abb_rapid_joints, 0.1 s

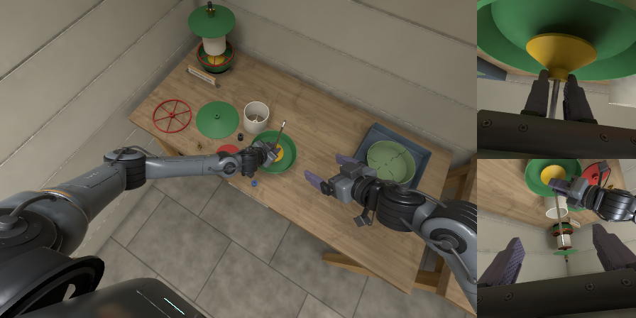R joints 52 48 -60 115 -53 -18 76, 497 -66 342, 36 61 -71, -87 50 0, 94. L joints 28 27 -67 78 7 -34 55, 593 101 92, 74 -20 -64, 26 97 0, 23. Torso joints 538. Base. Camera 207 30 905, 31 19 -93, 54 -84 0
T_ROB_R: MoveAbsJ [52.3,47.8,-60.3,115.4,-53.1,-17.6,76.2], vmax, fine, tool0;
T_ROB_R: g_MoveTo 94.0;
T_ROB_L: MoveAbsJ [28.5,27.0,-67.4,77.7,6.5,-34.5,54.9], vmax, fine, tool0;
T_ROB_L: g_MoveTo 23.3;
Set_torso [537.6];
Set_base [0.0,0.0,0.0];

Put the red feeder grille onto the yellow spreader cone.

T_ROB_R: MoveAbsJ [52.3,47.8,-60.3,115.4,-53.1,-17.5,76.2], vmax, fine, tool0;
T_ROB_L: MoveAbsJ [28.2,25.5,-67.8,74.2,7.4,-32.3,54.5], vmax, fine, tool0;
T_ROB_L: g_MoveTo 0.5;
Set_base [0.0,0.1,0.0];
